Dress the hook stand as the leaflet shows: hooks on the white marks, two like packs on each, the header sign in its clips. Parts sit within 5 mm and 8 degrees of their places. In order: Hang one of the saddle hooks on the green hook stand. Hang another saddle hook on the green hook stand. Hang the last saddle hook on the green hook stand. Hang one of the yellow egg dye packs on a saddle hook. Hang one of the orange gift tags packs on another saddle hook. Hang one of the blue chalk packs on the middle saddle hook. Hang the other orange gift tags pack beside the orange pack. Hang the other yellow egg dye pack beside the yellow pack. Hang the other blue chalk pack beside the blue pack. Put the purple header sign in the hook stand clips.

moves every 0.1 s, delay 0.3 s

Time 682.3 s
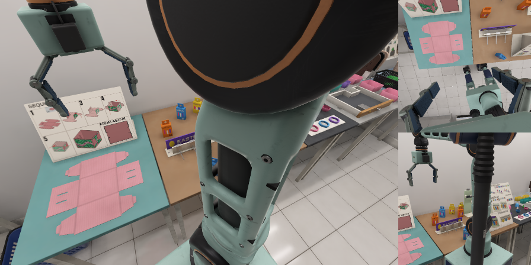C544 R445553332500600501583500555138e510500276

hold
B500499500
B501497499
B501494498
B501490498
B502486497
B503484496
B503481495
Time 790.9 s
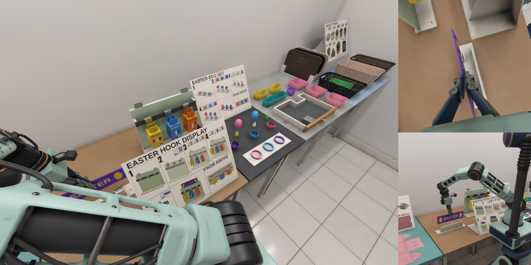C544 R398638328522596517556502417003e442536265

R524463530
R525464532
R525465533
R524466534
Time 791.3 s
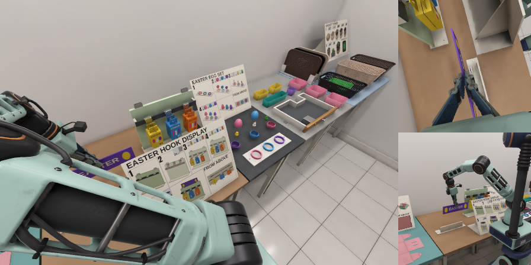C544 R409620341523596516556501417003e450526269

R524466535
R525467536
R525468537
R524469538
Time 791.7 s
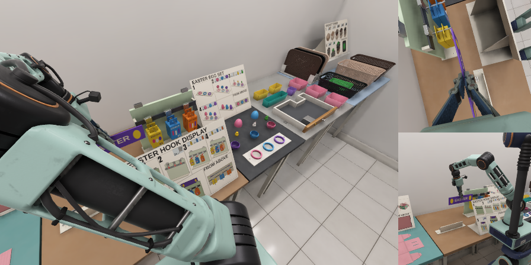C544 R420605355523596516556501417003e457521276

R524471539
R525473539
R525475540
R525476541
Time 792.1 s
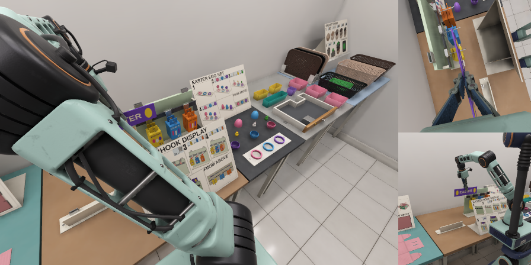C544 R431590372523596516556501417003e461519285

R525479543
R526482544
R527486545
R527491546501499501500
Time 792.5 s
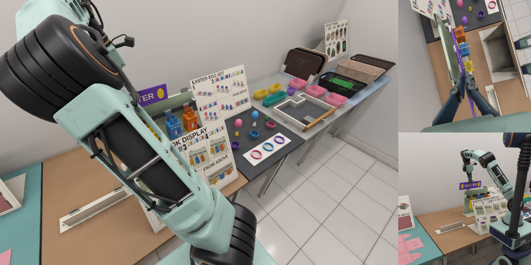C544 R442579390523596516555500417003e462521298

R525503544
R521515538
R512518523
R503515508
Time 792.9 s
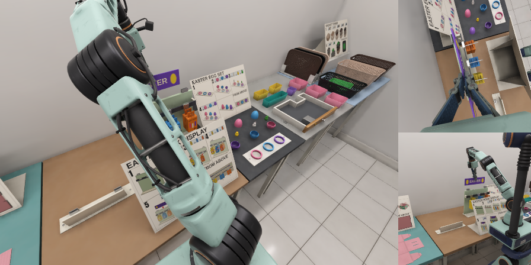C544 R454574409523596516556501417003e466528316

R500509499
R499505499
R500503500
hold
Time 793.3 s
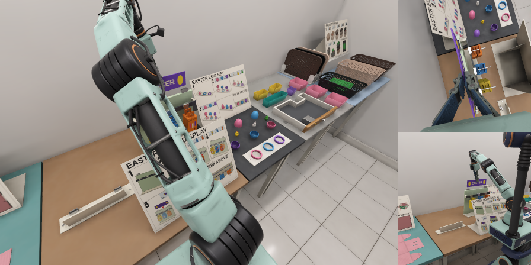C544 R458581418523596517556501417003e468533325

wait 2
R500501500
R501503500
R501505499499501499500
R501505499
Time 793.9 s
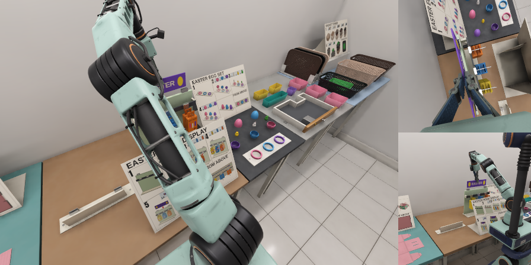C544 R458582418523596517556501417003e467532324

R500506500e495503498
R500505500
R500506500
R500506500
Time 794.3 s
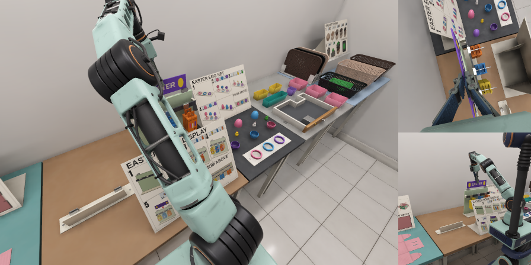C544 R458584417524596516555500417003e467533324

R500505500
R500505500
R500506500
R500505500
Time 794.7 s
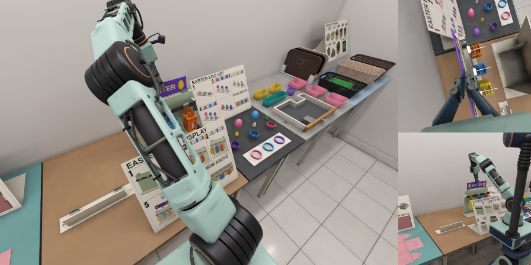C544 R458586417524596516555500417003e465533323

R500503500
hold
hold
R500501500500500500518
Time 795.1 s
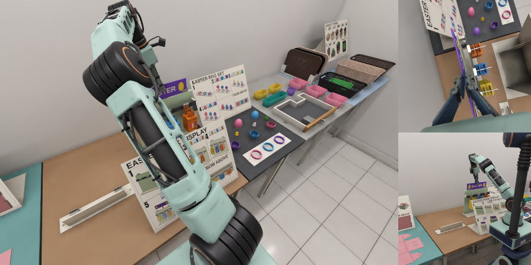C544 R459589417524596516555500417003e465533322

hold
hold
hold
hold
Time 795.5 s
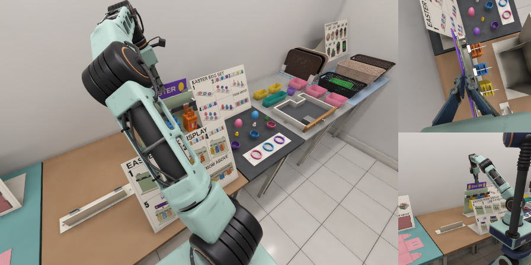C544 R458589417524596516555500417007e465533322

hold
hold
R500490500500500500536
R500480499
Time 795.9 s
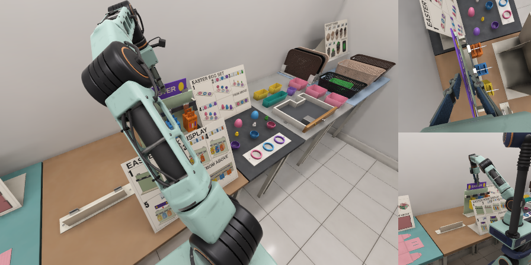C544 R459589417524596516555500417024e465533322

R504471494
R509468488
R516475477
R521487468
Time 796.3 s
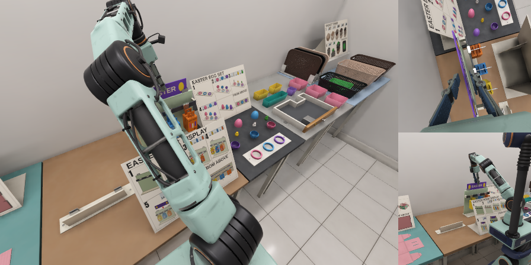C544 R458585417524596516555500417036e466533323

R522493465
R521494468
R516495476
R509497485
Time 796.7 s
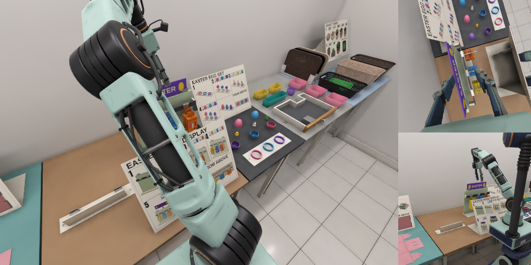C544 R465575408523596516555501417060e469523312

R504499494
R501500499
hold
hold
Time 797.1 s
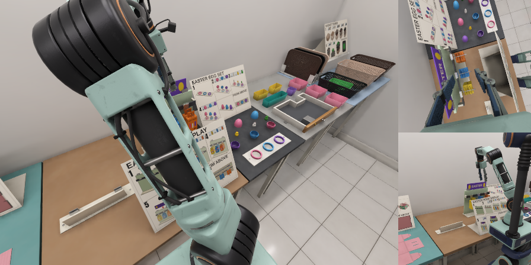C544 R472573397523596517556501417060e475514300

hold
hold
hold
hold
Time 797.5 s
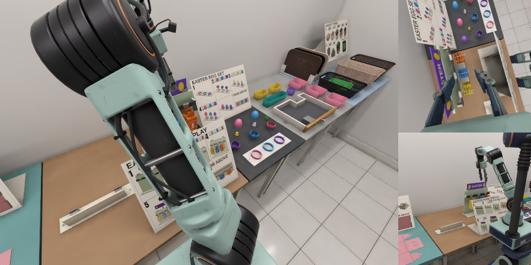C544 R472573397523596516555500417060e475514300

hold
hold
hold
hold
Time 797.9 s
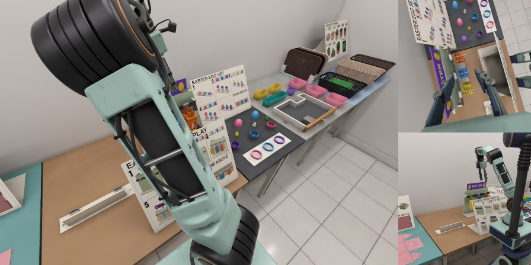C544 R472573397524596516555500417060e475514300

hold
hold
hold
hold
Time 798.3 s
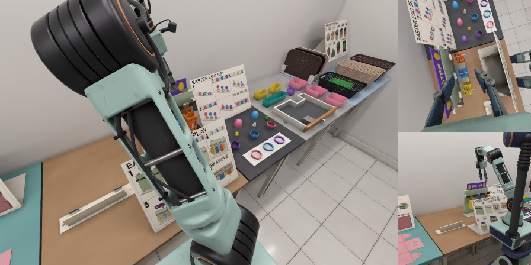C544 R472573397524596516555500417060e475514300

done
